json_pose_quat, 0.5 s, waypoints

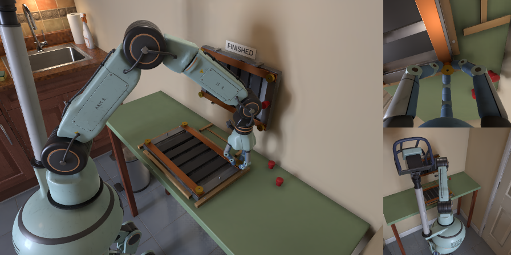R 452 -246 43, 0 0 -100, 71 -71 0, 19, tips 0 -17 146, 17 8 146, -16 7 146. Base. Camera -75 -644 677, 49 64 -59, 78 -62 -2
{"arm": {"position": [0.452, -0.246, 0.043], "rotation": [0.002, 0.924, 0.382, -0.001], "gripper": 0.019, "thumb": [0.000, -0.017, 0.146], "index": [0.017, 0.008, 0.146], "middle": [-0.016, 0.007, 0.146]}, "base": [0.000, 0.000, 0.000]}

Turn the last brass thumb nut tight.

{"arm": {"position": [0.453, -0.246, 0.045], "rotation": [0.003, 0.979, 0.206, 0.002], "gripper": 0.005, "thumb": [0.000, 0.001, 0.136], "index": [-0.011, 0.000, 0.130], "middle": [0.004, -0.007, 0.133]}, "base": [0.000, -0.001, 0.000]}
